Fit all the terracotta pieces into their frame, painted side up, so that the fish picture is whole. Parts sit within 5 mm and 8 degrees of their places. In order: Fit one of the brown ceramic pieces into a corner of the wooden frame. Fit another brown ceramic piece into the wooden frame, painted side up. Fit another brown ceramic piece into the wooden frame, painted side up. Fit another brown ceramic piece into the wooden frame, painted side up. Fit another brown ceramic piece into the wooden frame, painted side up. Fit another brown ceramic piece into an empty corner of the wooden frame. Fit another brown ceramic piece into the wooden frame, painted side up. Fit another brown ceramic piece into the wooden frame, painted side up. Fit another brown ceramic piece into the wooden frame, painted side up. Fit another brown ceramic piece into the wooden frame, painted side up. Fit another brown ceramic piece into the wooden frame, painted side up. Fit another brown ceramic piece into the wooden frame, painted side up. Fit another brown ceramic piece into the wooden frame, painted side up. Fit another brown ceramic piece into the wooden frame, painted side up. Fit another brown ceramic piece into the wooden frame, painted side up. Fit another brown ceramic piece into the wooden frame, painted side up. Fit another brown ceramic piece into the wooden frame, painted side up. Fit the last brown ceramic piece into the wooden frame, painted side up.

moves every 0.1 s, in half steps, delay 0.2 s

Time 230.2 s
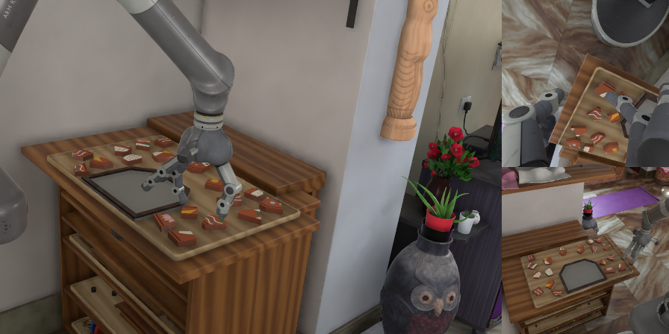C522 R489636529500600500410500543075t500450676i530624657m500548678r470624657e417502505

hold
hold
hold
hold
hold
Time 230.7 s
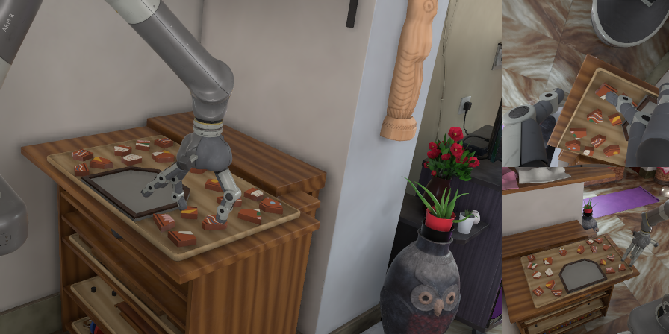C522 R489638529500600500410500543075t500450676i530624657m500548678r470624657e416507504

B501500502
B503500510
R500500500 B506500521
B510500532
R499500503 B513500541
B516501550
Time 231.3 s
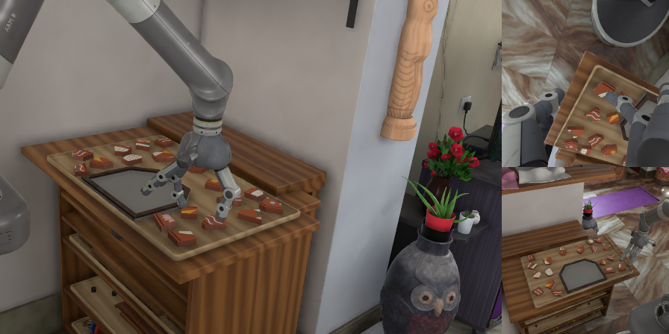C522 R488638533500600500409500541075t500450676i530624657m500548678r470624657e416507507

B519501558
B521501564
B522501569
R498500501 B524502574
B525502577
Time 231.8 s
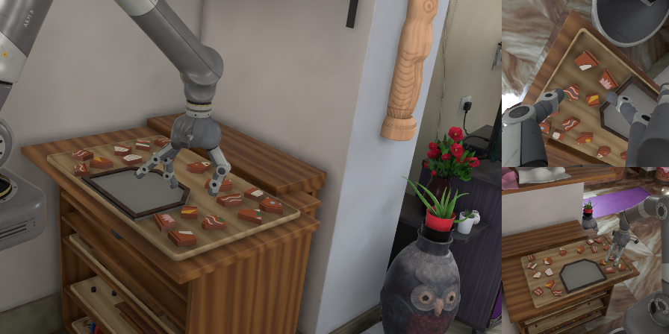C522 R480638562500600500402500522075t500450676i530624657m500548678r470624657e415507522

B525502577
B525502576
B524502576
B523502572
R500500500 B522502566
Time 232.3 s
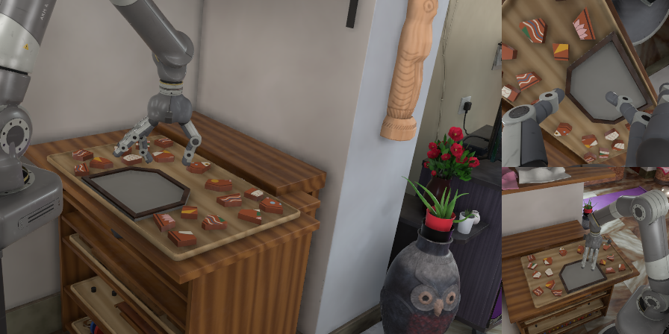C522 R458638601500600500400500492075t500450676i530624657m500548678r470624657e408507543

B520501560
B517501553
B515501546
B512501537
R502500499 B508501527
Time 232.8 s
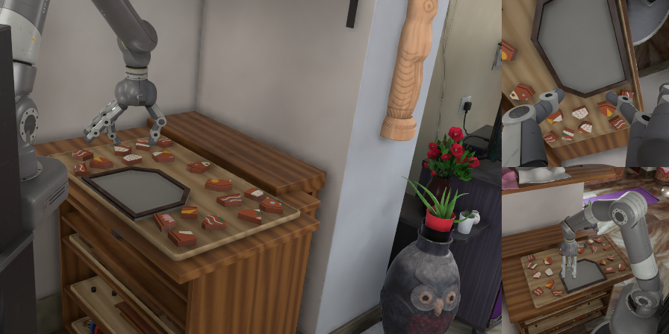C522 R432639627500600500405500468075t500450676i530624657m500548678r470624657e397507559

B505501516
R503498497
hold
R502500499
hold
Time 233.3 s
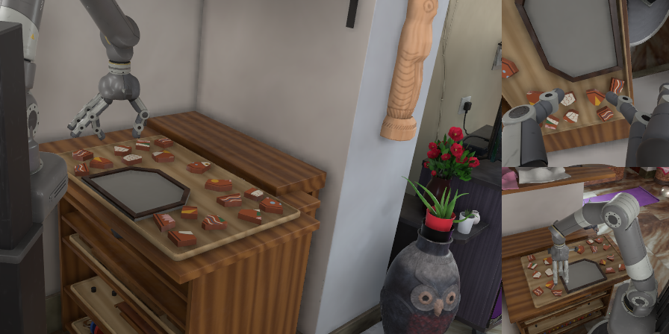C522 R421638635500600500408500460075t500450676i530624657m500548678r470624657e392507564

hold
R500502500
R498504501
R490510508500494500500
R477518517500484500500
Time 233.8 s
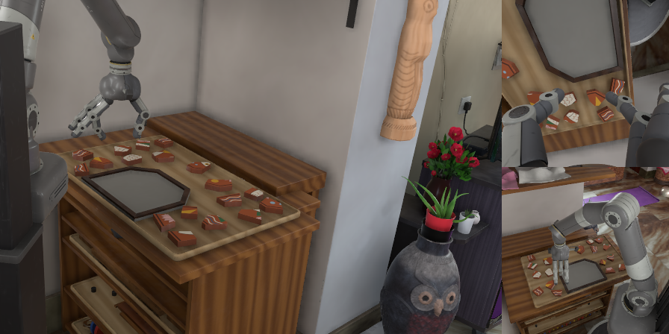C522 R421639635500600500408500460075t500450676i530624657m500548678r470624657e392507564

R453526534498472501500
R432530553498460501500
R419530564498450501500
R414530566499446503500
R414530566499446503500e500536553
